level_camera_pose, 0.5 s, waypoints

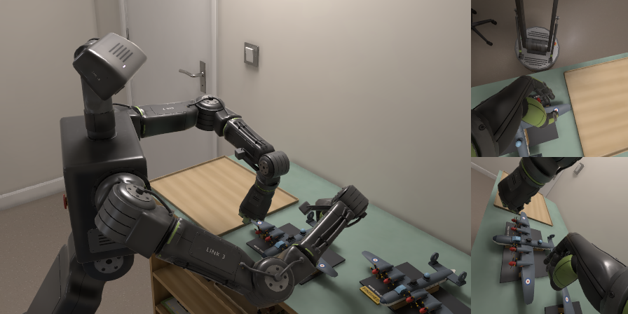R 239 822 1192, -3 99 17, -14 -17 98, 0, tips 21 44 80, 17 48 125, 6 44 74, -10 40 66, -22 38 59. L 59 843 1340, 11 68 73, 55 -65 52, 25, tips 15 -27 124, 24 -67 125, 6 -67 125, -10 -41 66, -21 -39 60. Base. Camera 969, 0 45 89, 100 -1 0
R560705548497599517486483598000t500500500i500500500m500500500r500500500l500500500 L515711585511568573555435552025t500500500i500500500m500500500r500500500l500500500 B500500500

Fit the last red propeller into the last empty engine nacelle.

R560706548498599517487483598000m500500501 L511711599485593533509468594025m500501499r500500499l499500499
